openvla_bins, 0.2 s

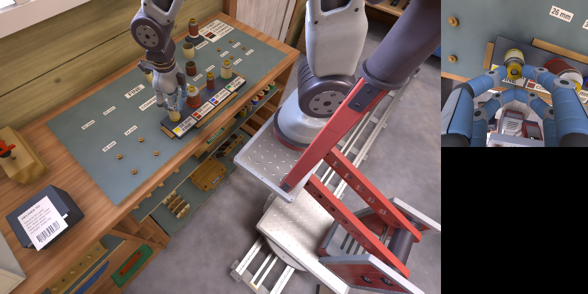R -145 -137 663, 0 50 87, 39 -80 46, 16, tips 18 -16 146, 18 16 146, -18 5 142, -18 -5 143. Base. Camera 1444, 1 -49 -87

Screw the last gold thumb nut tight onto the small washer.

128 128 128 128 134 138 2 128 128 128 128 129 128 128 128 128 128 127 129 128 128 128
